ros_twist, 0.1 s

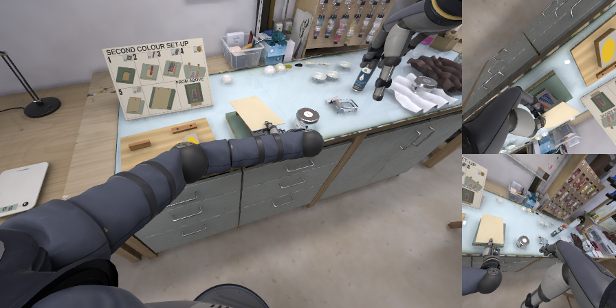R 537 -151 422, 0 0 -100, 100 0 0, 96, tips 15 -12 123, 21 106 124, 4 106 125, -13 107 122, -28 104 102. L 669 31 136, 84 55 0, -2 3 100, 0, tips 15 -41 123, 24 -52 125, 7 -53 124, -10 -43 56, -22 -42 51. Base. Camera 124 19 620, 61 17 -77, 26 -97 0

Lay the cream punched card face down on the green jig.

right_twist: {linear: {x: 0.000, y: 0.000, z: 0.000}, angular: {x: 0.00, y: 0.00, z: 0.00}}
right_gripper: {position: 0.096}
right_thumb: {thumb_x: 0.000, thumb_y: 0.000, thumb_z: 0.000}
right_index: {index_x: 0.000, index_y: 0.000, index_z: 0.000}
right_middle: {middle_x: 0.000, middle_y: 0.000, middle_z: 0.000}
right_ring: {ring_x: 0.000, ring_y: 0.000, ring_z: 0.000}
right_little: {little_x: 0.000, little_y: 0.000, little_z: 0.000}
left_twist: {linear: {x: 0.004, y: -0.004, z: -0.058}, angular: {x: 0.05, y: 0.00, z: -0.03}}
left_gripper: {position: 0.000}
left_thumb: {thumb_x: 0.000, thumb_y: 0.000, thumb_z: 0.000}
left_index: {index_x: 0.000, index_y: 0.000, index_z: 0.000}
left_middle: {middle_x: 0.000, middle_y: 0.000, middle_z: 0.000}
left_ring: {ring_x: 0.000, ring_y: 0.000, ring_z: 0.000}
left_little: {little_x: 0.000, little_y: 0.000, little_z: 0.000}
cmd_vel: {linear: {x: 0.000, y: 0.000}, angular: {z: 0.00}}
